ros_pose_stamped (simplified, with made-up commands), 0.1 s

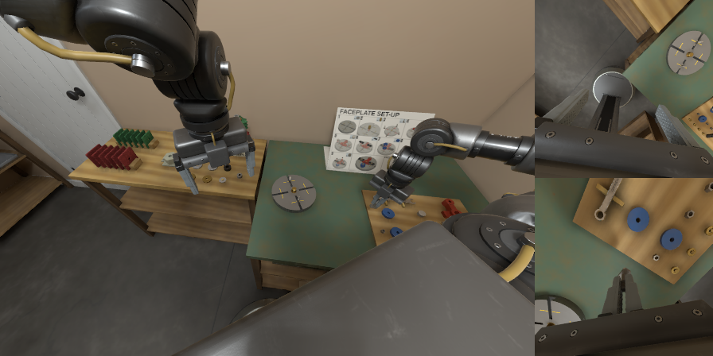R 292 -546 119, 0 -1 -100, -97 -25 0, 7. L 384 -45 389, 0 0 -100, 0 -100 0, 110. Base. Camera 122 -32 674, 60 -26 -76, -40 -92 0
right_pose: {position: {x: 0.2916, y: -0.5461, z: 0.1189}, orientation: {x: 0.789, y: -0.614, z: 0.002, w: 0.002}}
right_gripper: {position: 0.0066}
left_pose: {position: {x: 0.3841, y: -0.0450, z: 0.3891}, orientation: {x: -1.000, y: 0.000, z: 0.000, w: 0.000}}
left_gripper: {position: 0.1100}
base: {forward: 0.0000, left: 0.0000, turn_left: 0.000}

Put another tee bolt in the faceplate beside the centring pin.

right_pose: {position: {x: 0.3282, y: -0.4980, z: 0.1187}, orientation: {x: 0.810, y: -0.586, z: 0.001, w: -0.002}}
right_gripper: {position: 0.0000}
left_pose: {position: {x: 0.3840, y: -0.0449, z: 0.3891}, orientation: {x: -1.000, y: 0.000, z: 0.000, w: 0.000}}
